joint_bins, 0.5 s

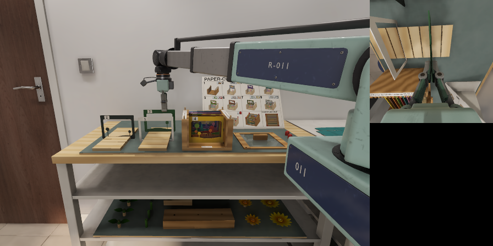R joints 58 95 161 161 0 -95 -57, 458 -665 935, 0 0 -100, -3 -100 0, 1. Torso joints 612. Base. Camera 371 268 1108, -1 -97 -25, -100 1 -1

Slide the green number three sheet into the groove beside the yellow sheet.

130 156 128 128 128 100 126 0 128 128 128 128
